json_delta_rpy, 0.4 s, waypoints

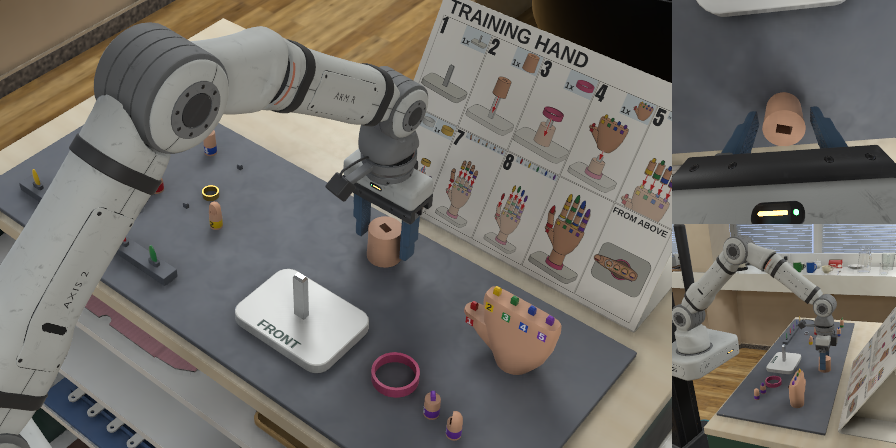R 667 91 922, 0 1 -100, -22 98 1, 63. Camera -10 -684 1906, 44 58 -68, 79 -61 0

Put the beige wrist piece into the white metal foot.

{"arm": {"position": {"x": 0.7, "y": 0.2, "z": -0.1}, "grip": 0.32}}
